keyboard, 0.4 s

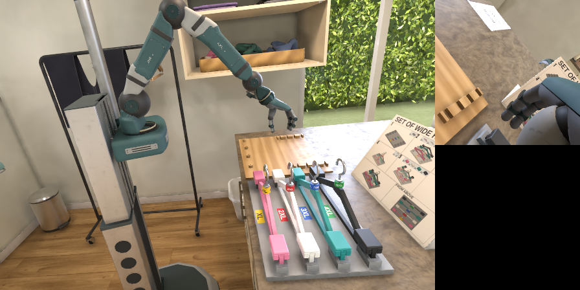R 230 357 949, 2 100 -6, 99 -1 16, 56, tips 15 11 124, 21 82 126, 4 82 125. Base. Camera 603, -4 39 92, 99 10 0

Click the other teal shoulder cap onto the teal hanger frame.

> a48 r26 w71 q8
